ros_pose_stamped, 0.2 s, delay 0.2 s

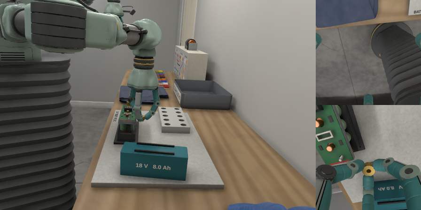R 358 -434 117, 0 0 -100, 34 -94 0, 15, tips 0 -15 146, 14 8 146, -13 8 146. L 440 103 330, 0 0 -100, 0 -100 0, 142, tips 0 82 147, 71 -41 147, -71 -41 147. Base. Camera 60 -1074 379, 46 83 -30, 88 -47 6
right_pose: {position: {x: 0.3576, y: -0.4341, z: 0.1170}, orientation: {x: 0.985, y: 0.175, z: 0.000, w: 0.000}}
right_gripper: {position: 0.0152}
right_thumb: {thumb_x: 0.0000, thumb_y: -0.0152, thumb_z: 0.1461}
right_index: {index_x: 0.0142, index_y: 0.0081, index_z: 0.1460}
right_middle: {middle_x: -0.0132, middle_y: 0.0076, middle_z: 0.1455}
left_pose: {position: {x: 0.4402, y: 0.1030, z: 0.3305}, orientation: {x: -1.000, y: 0.000, z: 0.001, w: 0.000}}
left_gripper: {position: 0.1421}
left_thumb: {thumb_x: 0.0000, thumb_y: 0.0820, thumb_z: 0.1466}
left_index: {index_x: 0.0711, index_y: -0.0410, index_z: 0.1465}
left_middle: {middle_x: -0.0711, middle_y: -0.0410, middle_z: 0.1465}
base: {forward: 0.0000, left: 0.0000, turn_left: 0.000}

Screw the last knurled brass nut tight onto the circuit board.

right_pose: {position: {x: 0.3357, y: -0.4024, z: 0.1331}, orientation: {x: 0.852, y: 0.524, z: 0.000, w: 0.000}}
right_gripper: {position: 0.0002}
right_thumb: {thumb_x: 0.0000, thumb_y: -0.0080, thumb_z: 0.1429}
right_index: {index_x: 0.0051, index_y: 0.0015, index_z: 0.1411}
right_middle: {middle_x: -0.0054, middle_y: 0.0029, middle_z: 0.1416}
left_pose: {position: {x: 0.4402, y: 0.1031, z: 0.3305}, orientation: {x: -1.000, y: 0.000, z: 0.001, w: 0.000}}
base: {forward: 0.0000, left: 0.0001, turn_left: 0.000}
